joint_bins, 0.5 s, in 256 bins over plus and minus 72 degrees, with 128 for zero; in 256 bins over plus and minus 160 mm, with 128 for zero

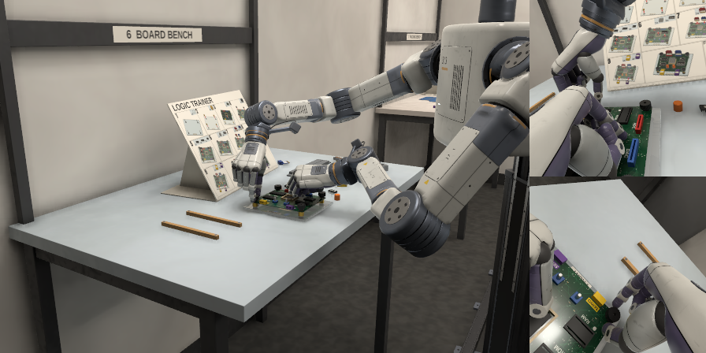R joints 55 42 -63 89 87 -61 -37, 566 -146 39, 0 0 -100, 32 95 0, 13, tips 15 27 124, 15 65 126, 7 45 69, -9 41 62, -22 39 56. L joints 38 8 -84 104 -20 -67 98, 450 -180 30, 31 -51 -80, -92 5 -39, 0, tips 21 -44 81, 17 -51 125, 6 -44 74, -10 -40 66, -22 -39 59. Torso joints 674. Base. Camera 573 1092 433, -3 -96 -27, -100 3 0

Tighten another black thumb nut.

128 128 128 128 128 128 128 0 121 138 128 137 119 127 128 128 128 128 128 128 128 128 128 128 128 128 128 128 128 128 0 128 128 128 128 128 128 128 128 128 128 128 128 128 128 128 128 128 128 128
